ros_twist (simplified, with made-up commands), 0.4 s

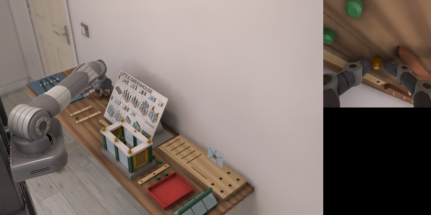R 465 756 847, 15 40 -90, -91 41 3, 23, tips 0 -24 176, 30 125 157, 0 22 178, -30 122 159. Camera 189 -1141 2026, 27 78 -57, 94 -34 -2

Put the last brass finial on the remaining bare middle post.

twist: {linear: {x: 0.000, y: 0.001, z: -0.006}, angular: {x: 0.00, y: 0.00, z: 0.00}}
gripper: {position: 0.000}
thumb: {thumb_x: 0.000, thumb_y: 0.012, thumb_z: 0.000}
index: {index_x: 0.000, index_y: 0.000, index_z: 0.000}
middle: {middle_x: 0.000, middle_y: -0.014, middle_z: 0.000}
ring: {ring_x: 0.000, ring_y: 0.000, ring_z: 0.000}
